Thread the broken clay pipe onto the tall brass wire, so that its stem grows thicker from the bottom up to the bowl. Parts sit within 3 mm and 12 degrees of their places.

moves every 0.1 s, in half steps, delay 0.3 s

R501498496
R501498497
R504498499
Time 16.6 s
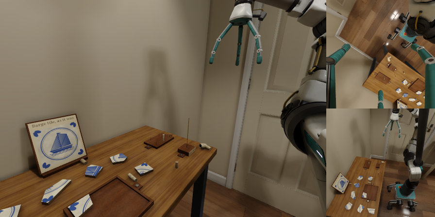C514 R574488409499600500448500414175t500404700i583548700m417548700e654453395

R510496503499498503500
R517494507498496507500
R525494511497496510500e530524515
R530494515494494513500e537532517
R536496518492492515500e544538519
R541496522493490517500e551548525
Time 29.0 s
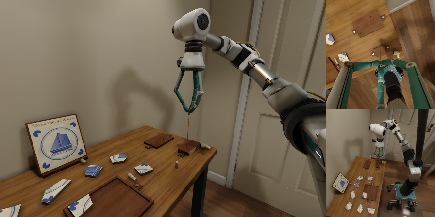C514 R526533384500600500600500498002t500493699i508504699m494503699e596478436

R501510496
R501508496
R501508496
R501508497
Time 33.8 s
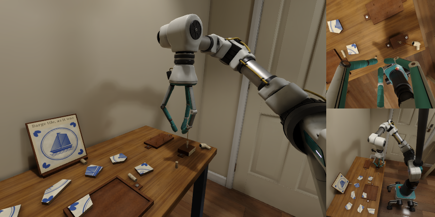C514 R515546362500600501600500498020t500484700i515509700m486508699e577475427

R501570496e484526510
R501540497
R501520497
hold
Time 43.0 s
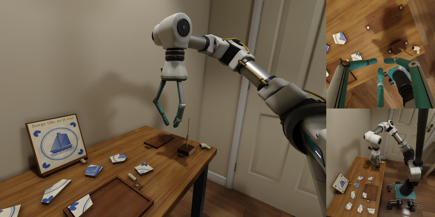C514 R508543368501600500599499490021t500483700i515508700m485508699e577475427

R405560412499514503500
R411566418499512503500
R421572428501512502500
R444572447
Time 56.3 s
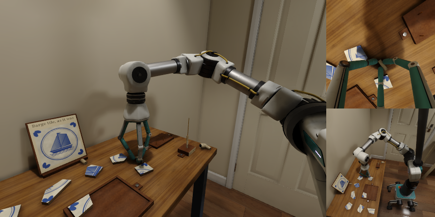C514 R479574366500600500599500484017t500484699i512507698m488507698e551489418

hold
R499498498
R499494496501502502500
R490482495503506508500
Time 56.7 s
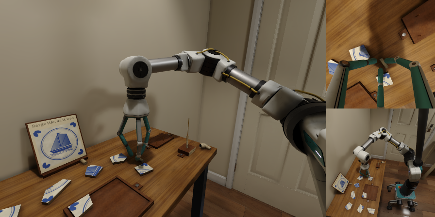C514 R478571366498600501599503483023t500482700i516509700m484509700e552488418

R478470491508512516500
R461462486511518526500
R447462480513524533500
R433474476515526537500
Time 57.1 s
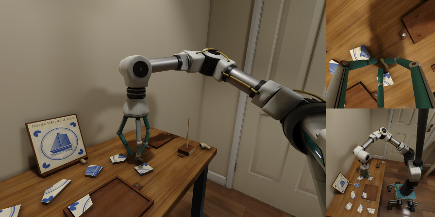C514 R478570366497600501598504482023t500482700i515509699m484509700e552487418

R422486476515528539500
R417494473515528539500
R415498474515530539500
R415498474516530541500
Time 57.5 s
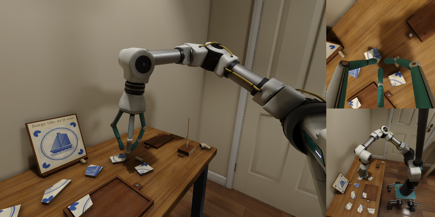C514 R469564364481598509594521471023t500482700i515509699m484509700e552481413

R415500474515528539500
R418504477514524535500e459492417
R423512480512518528500e457504424
R434518486508512518500
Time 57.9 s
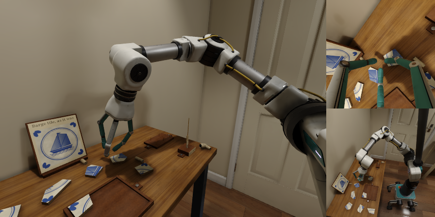C514 R454564361464591522581542460023t500482700i515509699m484509700e547477402

R449520492
R469514496
R485506499
hold
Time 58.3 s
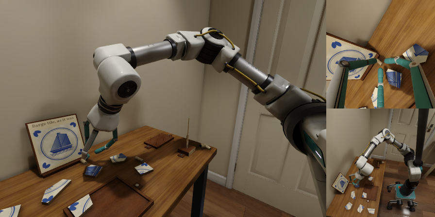C514 R441565359453582533568557454023t500482700i515509699m484509700e541476389

hold
R501500497
hold
R499506498
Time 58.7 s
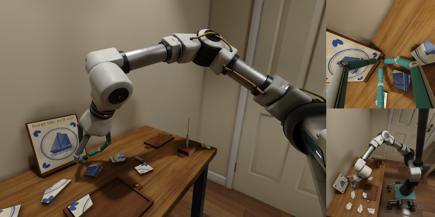C514 R437566359452581534566559454023t500482700i515509699m484509700e538478387

R496514499500502500500
R492522503
R492526503
R494524502500502500500
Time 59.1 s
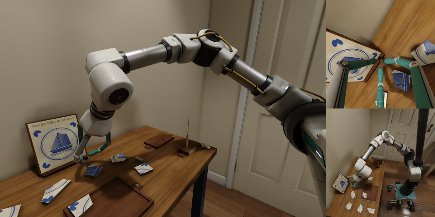C514 R437567359452581534566559454023t500482700i515509699m484509700e538478387

R497522499
R499516498
hold
hold
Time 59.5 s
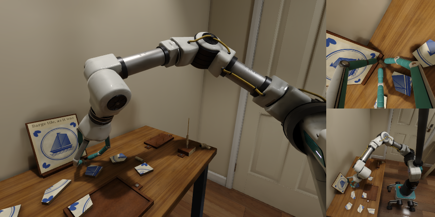C514 R435571360452581534566559453023t500482700i515509699m484509700e536480387

Rt500501500i499500500m502500500
R499500498t500505500i496498500m505498500
hold
Rt500501500i499500500m502500500
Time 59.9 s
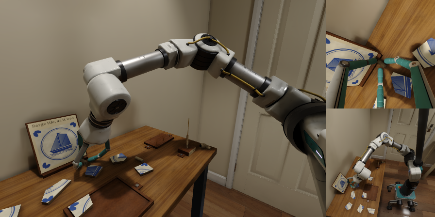C514 R435573360452581534566559453023t500482700i515509699m484508700e536481386

Rt500505498i494497498m508496497
Rt500501500i499500500m501500500
Ri499500501
Rm499502501
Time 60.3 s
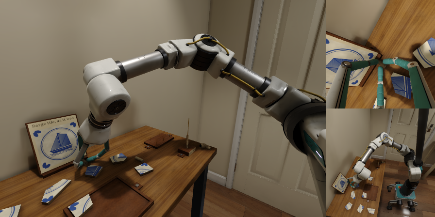C514 R435573360452581534566559453014t500486700i512507699m489506700e536482386

hold
hold
Ri498500500
Rt500501500i498499499m502499499
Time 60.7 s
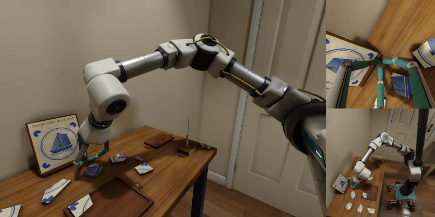C514 R435573360452581534566559453013t500487699i512506700m489506700e536482386

Rt500505498i493496497m507496497
R504498499
R510498503m507497498
R518498509
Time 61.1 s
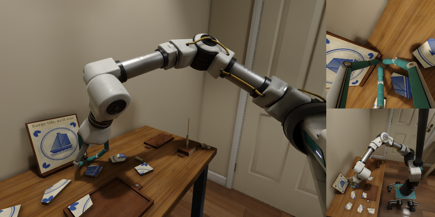C514 R435573360452581534566559453012t500488699i511506700m489506700e536482386

R526498521
R532498531500502500500
R532498540500504500500
R533498542
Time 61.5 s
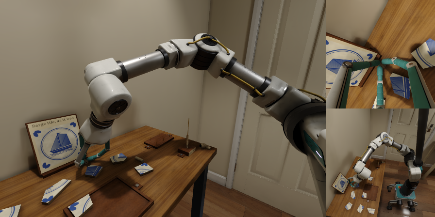C514 R436573360452581534566559453007t500492698i511504699m490504699e536481387

R533498542502504499500
R536498543502504499500
R537498540502508499500
R540498537500510500500e520490521
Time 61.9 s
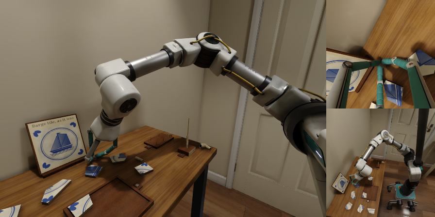C514 R441573366452581534565559452007t500492698i511504699m490503699e540479392

R543498532500516500500e520486514
R544498529500520500500e517484507
R545498527500522500500e511492507
R546498524501522497500e508504518
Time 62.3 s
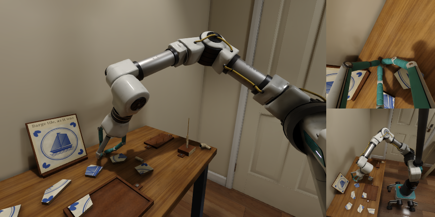C514 R447573373454581537563559450007t500492698i511504699m490503699e544477397

R546498524499522498500e507512527
R546498524500522500500e506512525
R546498524502522499500
R543498521502522499500
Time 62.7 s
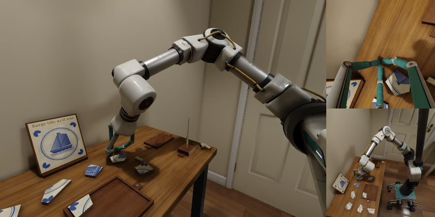C514 R454573379458581541557559443007t500492698i511504699m490503699e547474398

R536498518502518499500
R527498512500514500500i496499499m504499499
R517496507i499500500m501500500
Rt500499500i501500500m499500500
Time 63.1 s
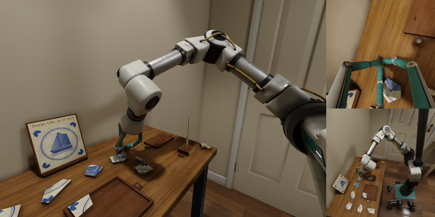C514 R462573383463581546550559437007t500492698i511504699m490503699e549474402

Rt500498500i501501500m499501500
R501498497t500497500i502501500m498501500
Rt500497500i502502500m498502500
Rt500495501i503503500m496503500
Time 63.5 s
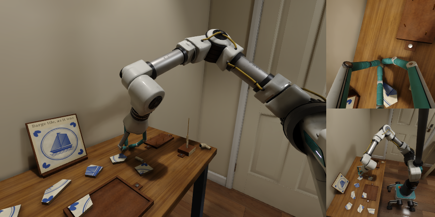C514 R466573385466581548546559434008t500492698i512504699m489504699e550473402

Rt500495501i503503500m496503500
Rt500495501m498503500
Rt500497501i501502500m499502500
Rm499502500
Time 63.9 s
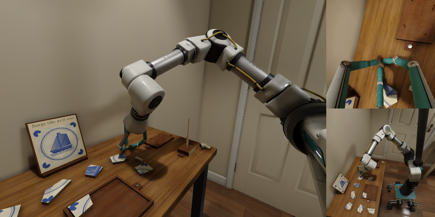C514 R466573385466581548546559434016t500487698i514506699m486506699e550473402

Rm499502500
Rm499502500
Ri500502501m499503501
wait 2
R503484497i501503501
R506464494m499503501
R512440485
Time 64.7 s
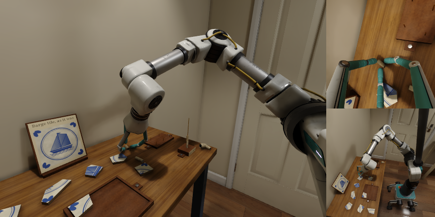C514 R466573385466581548546559434023t500482699i516508699m484508699e550473402

R518424477i500499499m500499500e519490513
R519428475e516496516
R516442478e510498509
R510464486
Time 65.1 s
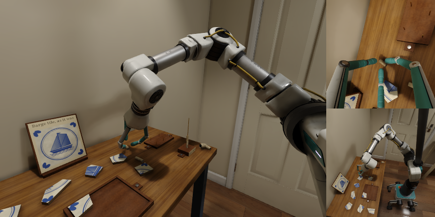C514 R467567384466581548546559434025t500482699i516511700m484511700e552472402

hold
hold
hold
hold
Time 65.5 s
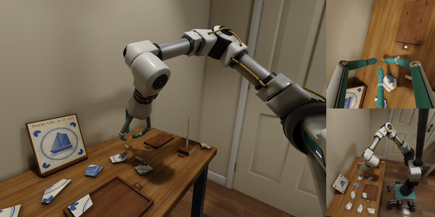C514 R469559381466581548546559434024t500482699i516510699m483510700e555470404

Rt500496501i503502501m497501500
Rt500477505i519511505m481511504
Rt500454505i543525506m457524505
Rt500439500i554531500m446531500
Rt500453495i544525494m456525494
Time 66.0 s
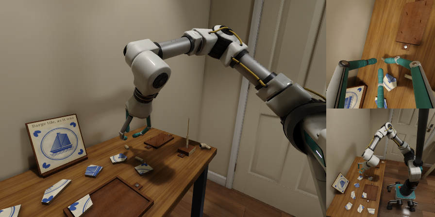C514 R469558381466581548546559434026t500481700i517510700m483510700e555470404

Rt500473495m477514494
Rt500490497i509505497
hold
hold
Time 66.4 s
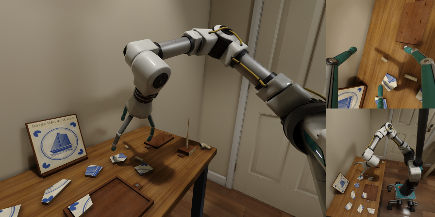C514 R469558381466581548546559434160t500414702i575543703m425543702e555470404

R501496496501488489500t500505500i495497500m505497500
R503494495501474478500t500511500i490494500m510494500
R506494492503454465500t500512500i490494500m510494500
R510494486502440457500t500512500i491495500m510494500
